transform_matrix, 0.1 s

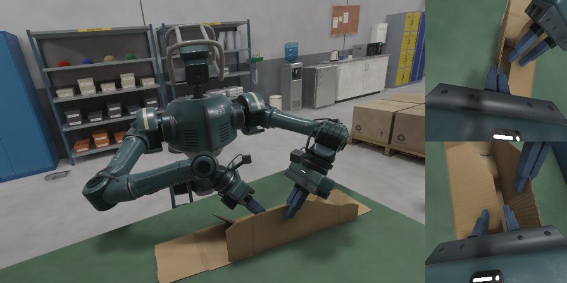R 477 51 64, 33 61 -72, 89 5 45, 32. L 527 100 94, 6 -57 -82, -100 -6 -3, 2. Base. Camera 962 -172 475, -92 21 -34, 25 96 -10
right matrix: -0.310 0.892 0.328 0.477 0.790 0.050 0.611 0.051 0.529 0.449 -0.720 0.064; gripper: 0.032
left matrix: 0.034 -0.998 0.057 0.527 -0.821 -0.060 -0.568 0.100 0.570 -0.028 -0.821 0.094; gripper: 0.002
base: 0.000 0.000 0.000

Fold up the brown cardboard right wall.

right matrix: -0.295 0.899 0.322 0.478 0.805 0.053 0.590 0.051 0.514 0.434 -0.740 0.047; gripper: 0.033
left matrix: 0.039 -0.999 0.032 0.526 -0.819 -0.050 -0.572 0.099 0.573 -0.004 -0.820 0.092; gripper: 0.000
